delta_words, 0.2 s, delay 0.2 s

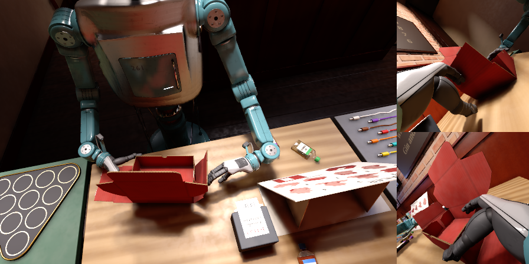R -269 736 350, 96 23 14, 18 -15 -97, 96, tips 15 -17 120, 21 97 125, 6 101 125. L 18 748 300, -69 65 -34, 58 76 29, 66, tips 15 -7 124, 21 -86 125, 4 -89 125. Base. Camera 808, -5 82 57, 100 6 0

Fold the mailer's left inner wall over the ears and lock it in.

R down 1 tipaway 1t500501500i500500500m498500500 L left 32 up 8 near 7 tipnear 2 cw 3 tipleft 2 open 1t500500500i501498500m500501500 B500500500
